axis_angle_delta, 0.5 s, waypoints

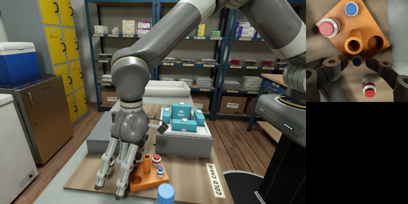R 657 125 62, -1 0 -100, 45 89 0, 30, tips 0 -28 176, 30 114 166, 0 25 178, -30 117 164. Base. Camera 620 499 418, -4 -92 -39, -100 4 2

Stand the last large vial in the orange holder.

position: 4.0 -0.1 4.5; rotation: 0.00 -0.01 -1.00 16.8; gripper: 4.2; thumb: 0.0 -0.6 0.0; index: 0.0 1.0 -0.8; middle: 0.0 0.6 0.0; ring: 0.0 0.7 -0.6
base: 0.0 0.0 -0.1
